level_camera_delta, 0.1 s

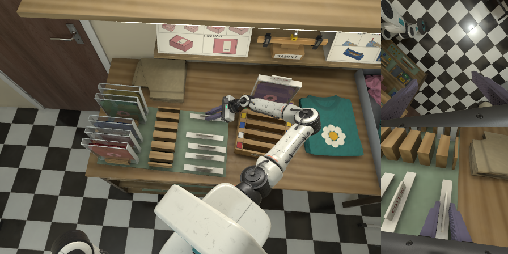R 89 1214 577, -67 74 7, 11 0 99, 22. L -451 921 -276, -2 100 10, -62 6 -78, 128. Base. Camera 1253, 0 92 39, 100 1 0

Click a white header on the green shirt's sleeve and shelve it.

R500500501500500500500 L500500500 B500500500
